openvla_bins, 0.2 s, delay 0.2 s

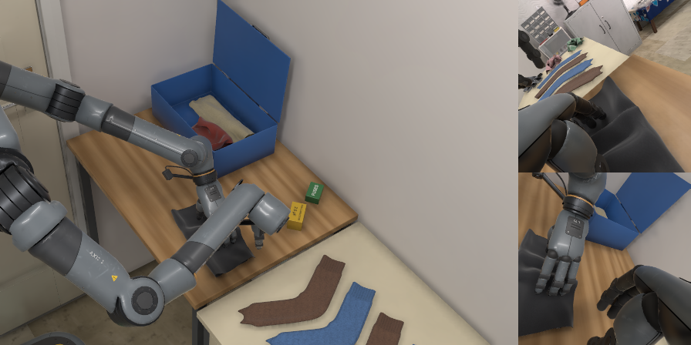R 1 155 1718, -6 71 70, 5 -70 72, 34, tips 17 21 124, 26 72 125, 6 72 124, -15 72 121. L -131 153 1862, -7 73 68, -54 -60 59, 96, tips 17 11 123, 29 -106 123, 6 -106 125, -18 -107 121. Base. Camera 2242, 7 -71 -70

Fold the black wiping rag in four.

128 128 128 128 128 128 91 128 128 128 128 128 128 128 128 128 128 128 128 128 128 128 128 128 128 255 128 129 127 128 128 128 128 128 128 128 128 128 128 128 128
